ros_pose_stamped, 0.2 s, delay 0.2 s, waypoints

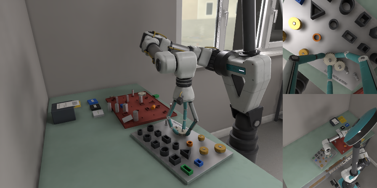R 446 92 873, 0 0 -100, 36 -93 0, 34, tips 0 -23 199, 20 12 199, -21 12 199. Base. Camera 806 703 1301, -28 -90 -34, -95 31 -5
pose: {position: {x: 0.4462, y: 0.0923, z: 0.8731}, orientation: {x: -0.983, y: -0.182, z: 0.001, w: 0.001}}
gripper: {position: 0.0341}
thumb: {thumb_x: 0.0000, thumb_y: -0.0227, thumb_z: 0.1989}
index: {index_x: 0.0203, index_y: 0.0119, index_z: 0.1991}
middle: {middle_x: -0.0210, middle_y: 0.0121, middle_z: 0.1990}
base: {forward: 0.0000, left: 0.0000, turn_left: 0.000}

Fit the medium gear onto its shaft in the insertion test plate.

pose: {position: {x: 0.4469, y: 0.0928, z: 0.8732}, orientation: {x: -0.982, y: -0.187, z: 0.002, w: 0.003}}
gripper: {position: 0.0415}
thumb: {thumb_x: 0.0000, thumb_y: -0.0273, thumb_z: 0.1992}
index: {index_x: 0.0232, index_y: 0.0134, index_z: 0.1986}
middle: {middle_x: -0.0237, middle_y: 0.0136, middle_z: 0.1984}
base: {forward: 0.0001, left: -0.0007, turn_left: 0.000}
